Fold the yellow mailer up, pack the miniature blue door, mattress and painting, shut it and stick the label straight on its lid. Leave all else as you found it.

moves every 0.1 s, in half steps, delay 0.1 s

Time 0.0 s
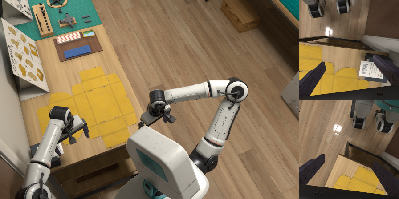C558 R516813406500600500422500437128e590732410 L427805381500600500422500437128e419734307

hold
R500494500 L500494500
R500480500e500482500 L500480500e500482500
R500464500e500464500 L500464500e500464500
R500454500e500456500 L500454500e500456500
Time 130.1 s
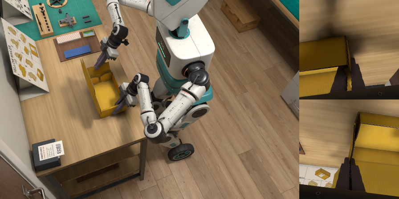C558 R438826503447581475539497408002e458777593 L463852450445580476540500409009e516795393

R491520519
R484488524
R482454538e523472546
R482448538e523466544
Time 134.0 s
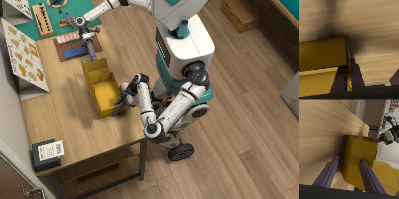C558 R434841521536542417517409461056e472792612 L463852450445580476540500409009e516795393

R526488437e491492492
R523484445504502503500
R518486450509504508500
R512492461521512518500
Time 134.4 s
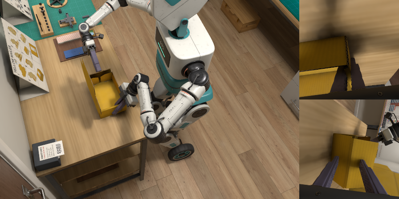C558 R441839506535544417517410460055e471791611 L463852450445580476540500409009e516795393

R507502471534518528500
R499506480541520535500
R494508485544522540500
R496510487544520543493e470426471
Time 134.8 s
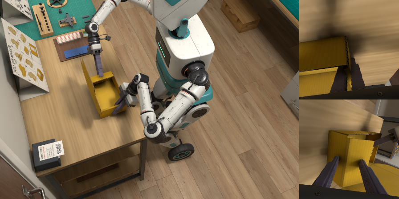C558 R443838499515567427528427438056e470782612 L463852450445580476540500409009e516795393

R496512489543516545500e461430451
R495516491541514547483e456454432
R494524497539512545500e455476416
R499526494532506540483e459490414
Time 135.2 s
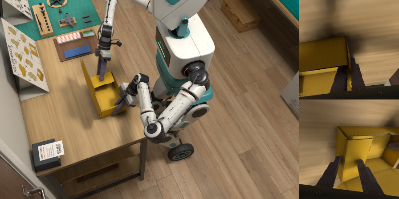C558 R442840498478586454537464414041e462768602 L463852450445580475541500409009e516794393

R498536500525504530500 L500518502
R502542500517500519490 L499518506502502498515
R499546506512498512490 L499514506
R499546508509500509490 L499512506
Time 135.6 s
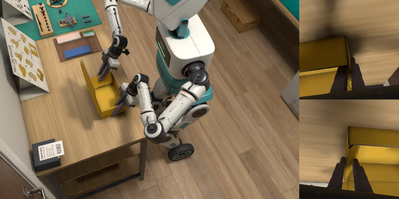C558 R441843499454584473539492408021e455767587 L463852449445580474541499409009e516795393

R498550514507502509500 L499508506
R498546510503500507492 L496502501
R500528510502500502500
hold
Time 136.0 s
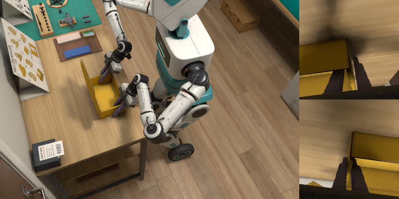C558 R440849500444579475540500408009e454771584 L463853450446580475541500409024e516795393

L498500500
hold
hold
hold
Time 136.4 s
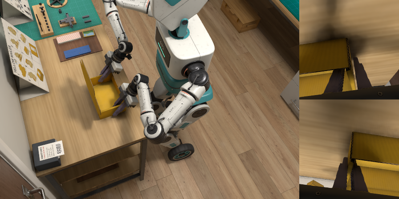C558 R440849500443579475540500408009e454772584 L463853450445580476541500409024e516795393

hold
hold
hold
hold
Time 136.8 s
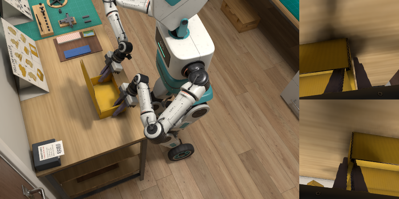C558 R440849500443579475540500408009e454772584 L463853450445580476541500409024e516795393

hold
hold
hold
hold
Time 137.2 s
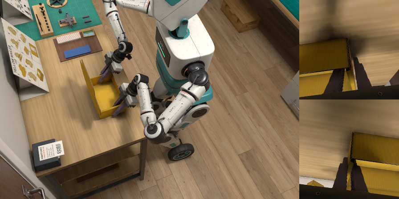C558 R440849500443579475540500408009e454772584 L463853450445580476541500409024e516795393

hold
hold
hold
hold
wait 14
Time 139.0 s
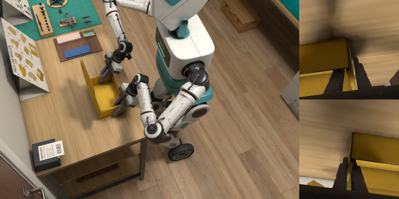C558 R440849500443579475540500408009e454772584 L463853450445580476541500409024e516795393

hold
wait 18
R503518507 L502458502500500500506
R503514505 L506414503e486456496
L508396503e482440497
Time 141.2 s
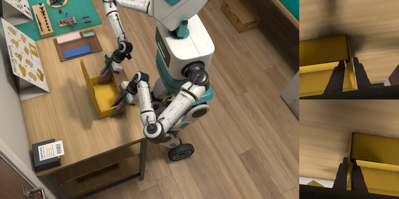C558 R440849500444579475540500408009e454772584 L463849450445580476541500409024e516793393

R503512505 L505400509502500498500e479426503
L486430536515502494494e481442507
L465464565528506488479e484476512
L453486578535508483500
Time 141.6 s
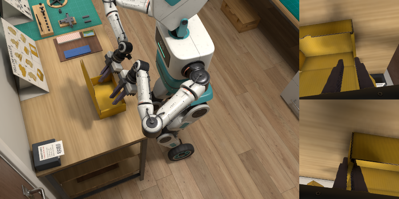C558 R440849500444579475540500408009e454772584 L462828456447583483539506408030e512780393

L450496581535508483470
L450502581535506483500
L449504579535506483500
L445504576537508484500
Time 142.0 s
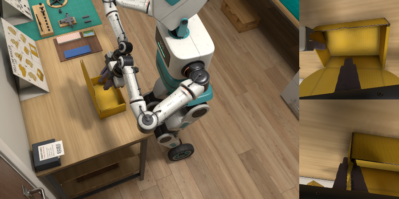C558 R440849500444579475540500408009e454771584 L453827471458590506537523410000e507782399

L442504574535506485500
L440506571524504490500
L440510569511502496500e464504559
L450530559504500499500e471506554
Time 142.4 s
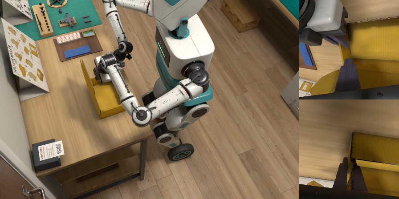C558 R440849500444579475540500408009e454771584 L439828490470591530537540416000e501787408

L465546541
L481536519
L493516505
hold
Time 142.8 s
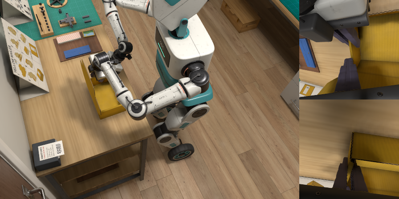C558 R440849500444579475540500408009e454772584 L433834498470591531537540416000e496788418

L500502500500500502500
hold
L498502498
L497512495
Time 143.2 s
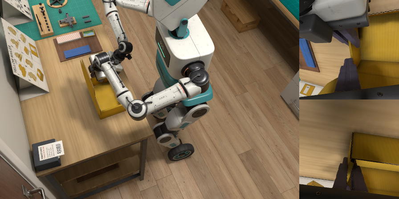C558 R440849500444579475540500408009e454772584 L433835498470590530537541416000e496789418

L495524491
L498528489
L502528490
L506536489
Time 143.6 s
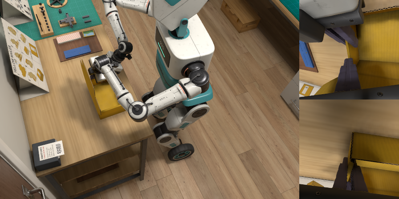C558 R440849500444579475540500408009e454772584 L432837497469590531536542417000e497791417

R503512505503500496507 L506546485
L506548485
hold
hold
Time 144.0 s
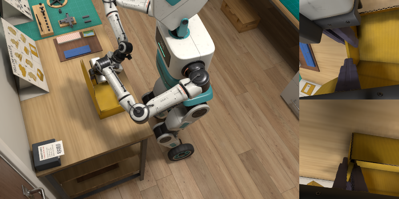C558 R441850500444579476540501408011e454772584 L432838496467588534535545418000e499792415

hold
hold
hold
hold
R494504501
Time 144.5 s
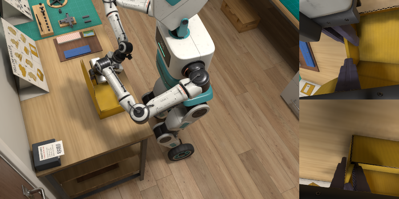C558 R441850501445580476540500408016e454772584 L432838496467588534535545418000e499793415

hold
hold
hold
R498496500500502500514 L504512490
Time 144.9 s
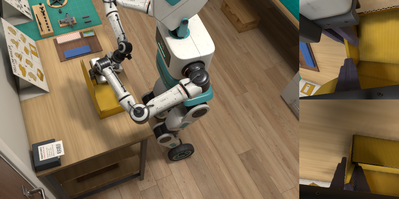C558 R441851501445580476540500408016e454772584 L432838496467588534535545418000e499793415

R498484500 L508484489
R498452500e503466509 L530458475
R500418500e508444513 L560442453498500500510e528472440
R502402500e510440516 L568458444500500500506
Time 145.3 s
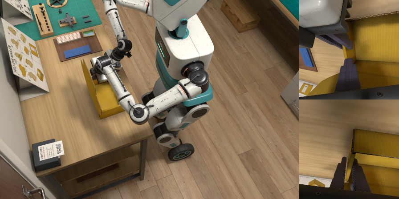C558 R440843501445580476539500408022e455769585 L437833492469590531537541417000e499790413

R499406508e514448525 L561476449500502500508
R488444551503500494500e532470568 L556486452
R475486595504500488510e553496610 L556484454498500498507
R453508606507500481500 L552482454
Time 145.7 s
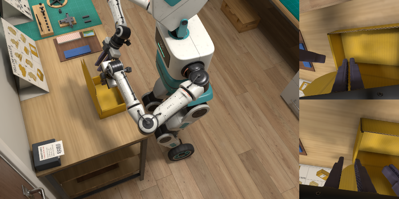C558 R439827509447582477540500408039e459758593 L450827480469590531536541417008e508788399

R433516599512500474520 L550482451502498498503
R422520593513502470500 L545482445515490496500
R419518590513502470521 L539478444527478494503
R419518590515502470500 L534476441535470494500
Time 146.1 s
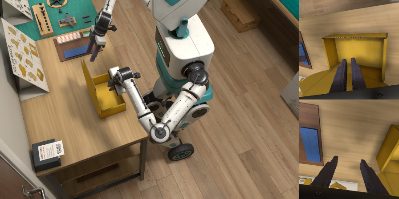C558 R426830528462591483539499408060e470761612 L460823470468589534540545420011e520787388

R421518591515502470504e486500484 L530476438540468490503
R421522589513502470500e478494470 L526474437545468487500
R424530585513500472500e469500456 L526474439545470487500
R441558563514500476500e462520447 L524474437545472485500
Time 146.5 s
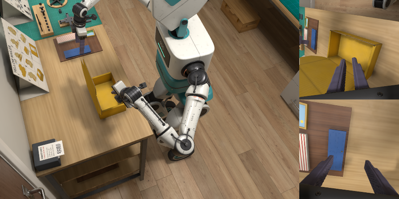C558 R406835551488599493538498407084e468761609 L468817455463576553562563453017e545789375

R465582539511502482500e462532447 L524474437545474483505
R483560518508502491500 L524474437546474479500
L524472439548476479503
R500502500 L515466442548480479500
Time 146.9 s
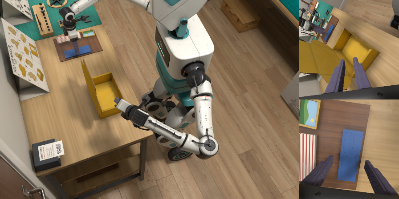C558 R399847558501600499537499407084e461766600 L473811441459560569577563490025e569784372

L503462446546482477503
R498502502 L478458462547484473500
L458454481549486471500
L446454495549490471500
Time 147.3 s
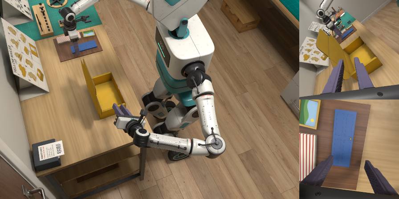C558 R399847558500600500537500407084e461766600 L471802431458540582586546522028e576781372

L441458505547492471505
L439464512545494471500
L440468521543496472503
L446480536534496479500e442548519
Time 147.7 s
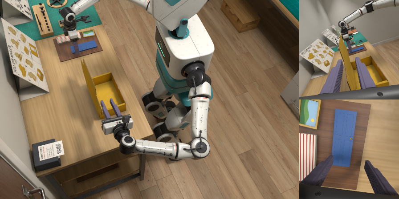C558 R399847558500600500537500407084e461766600 L458793432460518590591514538036e561790373

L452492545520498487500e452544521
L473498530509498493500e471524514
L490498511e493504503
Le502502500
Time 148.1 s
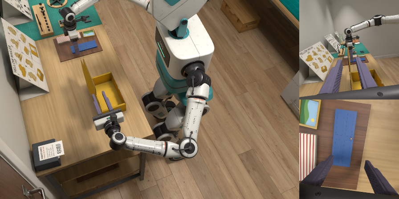C558 R399847558500600500537500407084e461766600 L450791439460509591592500540036e551798377

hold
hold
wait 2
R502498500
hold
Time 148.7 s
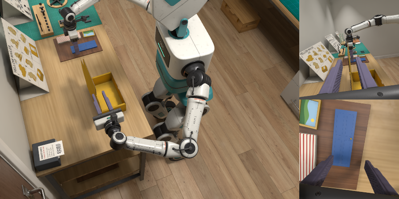C558 R399847558500600500537500407084e461766600 L450791439460509591592500540036e551799377

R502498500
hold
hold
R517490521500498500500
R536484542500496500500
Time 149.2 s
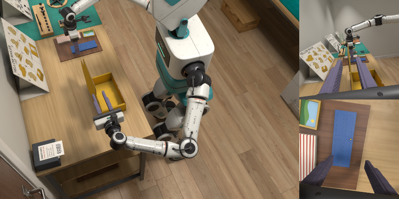C558 R400847558500600500537500407084e461766600 L450791439460509591592500540036e551799377

R541496547
R534514542500498498500
R521514524500498498500
R507506507
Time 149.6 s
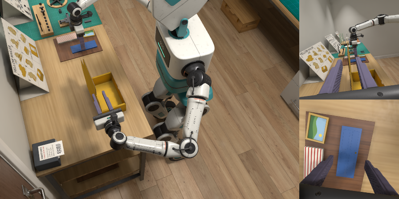C558 R408846568500600500539500408084e468766611 L450791439460509591592500540036e551799377

hold
R500500500
R500504500
R502522500
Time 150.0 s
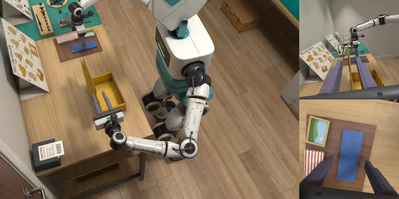C558 R408847569500600500539500408084e469767612 L450791439460509591592500540036e551799377

R504540501
R504540501
R500530500
R500516500
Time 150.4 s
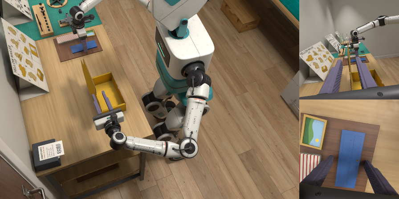C558 R409854569500600500539500408084e468769611 L450791439460509591592500540036e551799377

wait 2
R500498500500500500466
hold
R500500500
hold
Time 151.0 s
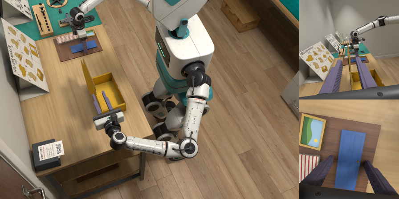C558 R409856569500600500539500408084e468770611 L450791439460509591592500540036e551799377

hold
hold
hold
hold
R500460500500500500490e504480503
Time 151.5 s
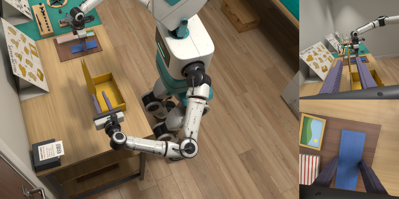C558 R409856569500600500540500408057e468770611 L450791439460509591592500540036e551799377

R500420500500496500500
R500404498500476500500
R503410494500456498500
R516424476500446498500 L500500500
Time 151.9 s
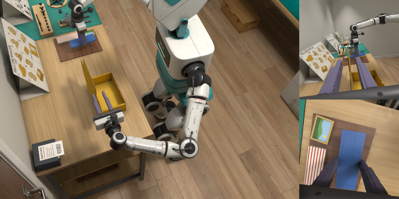C558 R409839568500600500551500414057e470765612 L450791439460509591592500540036e551799377

R530442454502442500500
R542468438502440500500e496478489
R550490429500442498500
R551498423498442498500
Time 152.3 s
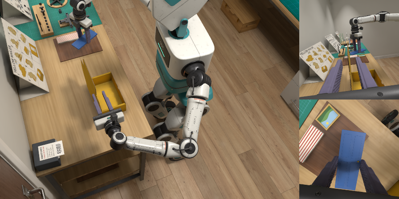C558 R417829558500600501583501445057e469760611 L450791439460509591592500540036e551799377

R551500421498442500500
R553500423498442500500
R553500423500442498500
R551502423500444498500e478488462
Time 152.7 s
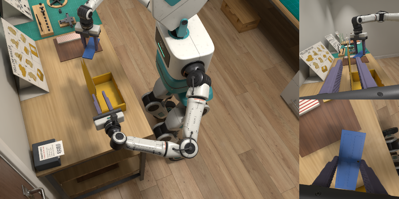C558 R428829540500600500599500487057e466759606 L450791439460509591592500540036e551799377

R549500423498444500500e478488458
R547498421498442500500e477492454
R544500418498446500500e473494439
R536502415500466500500e474490433
